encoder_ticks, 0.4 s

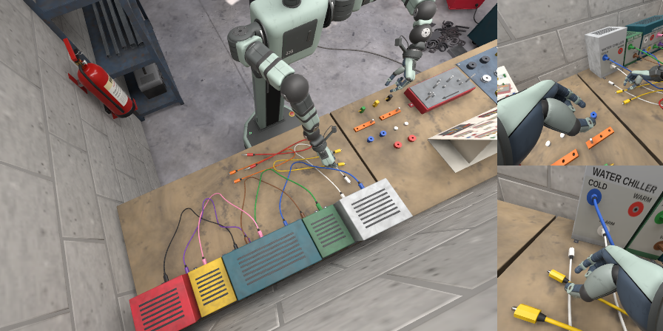R joints 101 -10 18 92 7 41 36, 553 4 42, 20 53 -82, 95 -30 4, 12, tips 12 22 104, 12 57 105, 6 36 62, -8 34 55. L joints 96 97 87 123 44 -13 -50, 415 292 251, -5 -59 -81, -100 9 -1, 12, tips 12 -22 104, 13 -57 105, 6 -36 62, -8 -34 55. Torso joints 793. Base. Camera 775 -458 1092, -35 8 -93, 42 90 -8
3196,1939,2248,3092,2127,2519,2458,12,12,22,104,12,57,105,6,36,62,-8,34,55,3140,3148,3037,3452,2544,1901,1482,12,12,-22,104,13,-57,105,6,-36,62,-8,-34,55,793,0,0,2048

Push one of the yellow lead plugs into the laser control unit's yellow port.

3152,1919,2243,3018,2124,2494,2446,12,12,22,104,12,57,105,6,36,63,-8,34,55,3140,3148,3037,3452,2544,1901,1482,12,12,-22,104,13,-57,105,6,-37,62,-8,-34,55,793,0,0,2048
